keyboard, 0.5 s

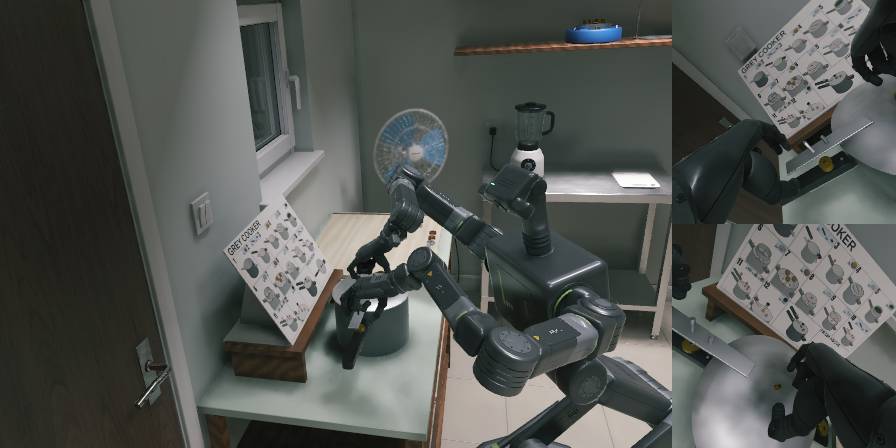R 44 730 1339, 0 100 0, -97 0 25, 32, tips 15 14 108, 16 79 109, 6 43 74, -10 40 67, -21 39 60. L 10 713 1148, -33 94 8, 91 34 -24, 44, tips 15 -17 124, 24 -76 125, 6 -77 126, -10 -41 66, -21 -39 60. Base. Camera 911, -3 38 92, 100 7 0

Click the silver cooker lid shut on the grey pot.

R> d1 f12 s2 L> x1
